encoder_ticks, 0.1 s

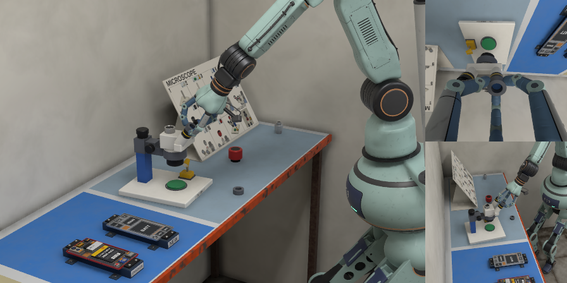R joints -3 9 117 -53 23 18, 514 -47 993, 49 -28 -83, 78 55 28, 26, tips 0 -19 144, 18 12 145, -19 11 144. Torso joints 236. Base. Camera 615 1813 1683, -8 -93 -37, -100 9 -1
2011,2152,3380,1444,2307,2257,26,0,-19,144,18,12,145,-19,11,144,236,0,0,2048

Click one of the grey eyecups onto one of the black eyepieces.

2012,2156,3378,1441,2306,2260,15,0,7,129,-14,-8,121,14,-8,120,236,0,0,2048
